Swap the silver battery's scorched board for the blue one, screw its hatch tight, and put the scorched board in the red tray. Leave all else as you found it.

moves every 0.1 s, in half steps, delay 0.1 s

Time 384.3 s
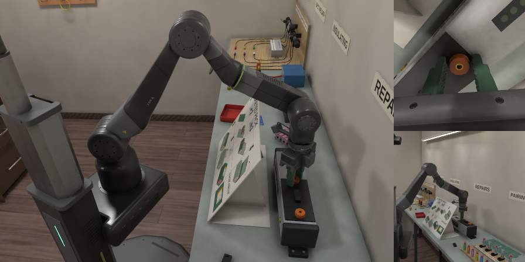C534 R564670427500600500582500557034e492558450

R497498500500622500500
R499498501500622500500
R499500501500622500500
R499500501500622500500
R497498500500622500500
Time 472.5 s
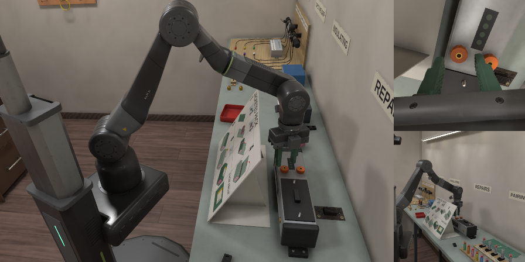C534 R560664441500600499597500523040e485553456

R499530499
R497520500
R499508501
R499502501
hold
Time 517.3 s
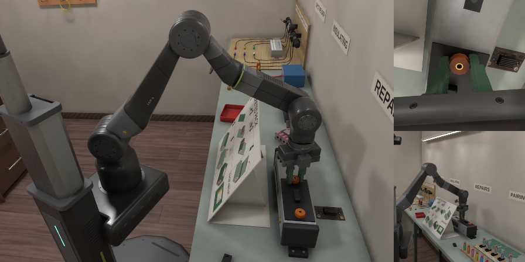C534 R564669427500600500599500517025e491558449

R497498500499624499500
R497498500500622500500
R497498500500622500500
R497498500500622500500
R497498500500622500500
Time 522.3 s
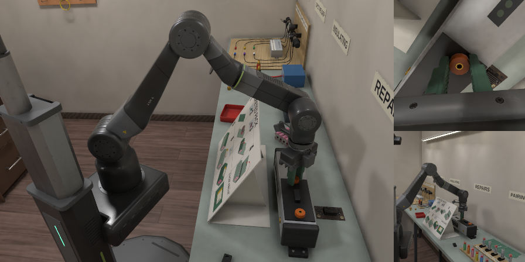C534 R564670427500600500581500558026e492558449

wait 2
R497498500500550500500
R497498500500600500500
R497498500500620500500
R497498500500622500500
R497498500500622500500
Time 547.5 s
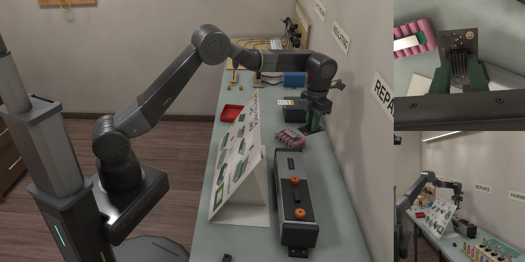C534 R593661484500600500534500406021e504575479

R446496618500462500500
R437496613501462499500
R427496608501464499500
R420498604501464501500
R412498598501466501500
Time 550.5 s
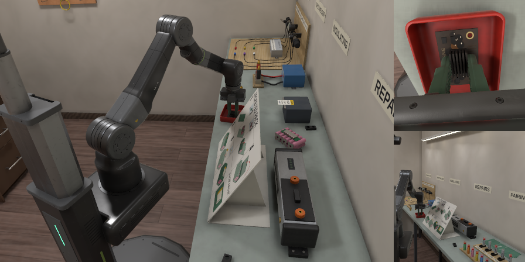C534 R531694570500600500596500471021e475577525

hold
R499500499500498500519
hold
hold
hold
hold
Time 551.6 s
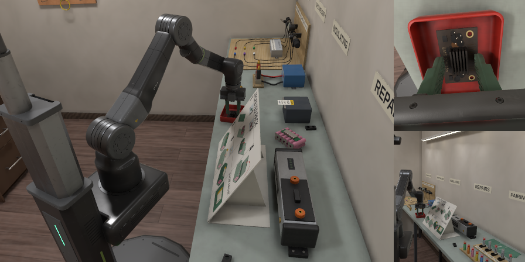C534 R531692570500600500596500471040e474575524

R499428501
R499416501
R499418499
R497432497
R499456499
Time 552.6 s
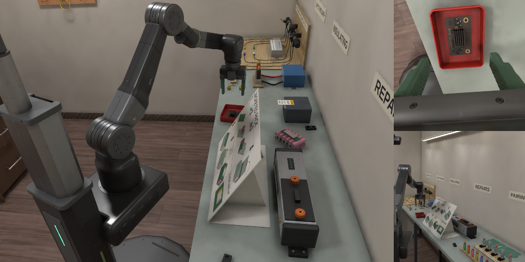C534 R531666570500600500596500471080e468564516

hold
hold
hold
hold
hold
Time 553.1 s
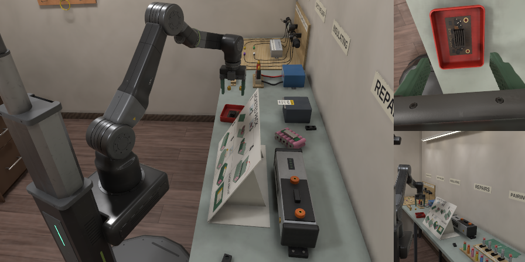C534 R531666570500600500596500472080e468564516

done
